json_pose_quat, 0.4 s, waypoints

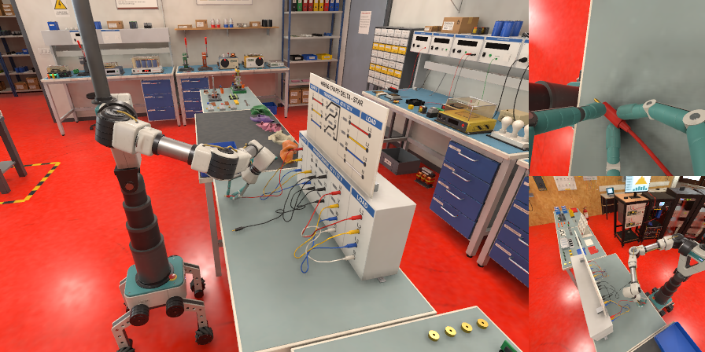R 445 -2 813, -52 32 -79, 67 -42 -61, 15, tips 0 -20 200, 10 1 196, -11 2 196. Base. Camera 258 -1279 1619, 24 85 -48, 96 -28 -1
{"arm": {"position": [0.445, -0.002, 0.813], "rotation": [0.281, -0.827, -0.460, 0.158], "gripper": 0.015, "thumb": [0.000, -0.020, 0.200], "index": [0.010, 0.001, 0.196], "middle": [-0.011, 0.002, 0.196]}, "base": [0.000, 0.000, 0.000]}

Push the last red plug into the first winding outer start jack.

{"arm": {"position": [0.493, -0.027, 0.901], "rotation": [0.155, -0.819, -0.552, 0.024], "gripper": 0.000, "thumb": [0.000, -0.021, 0.200], "index": [-0.008, -0.001, 0.190], "middle": [0.007, -0.001, 0.190]}}
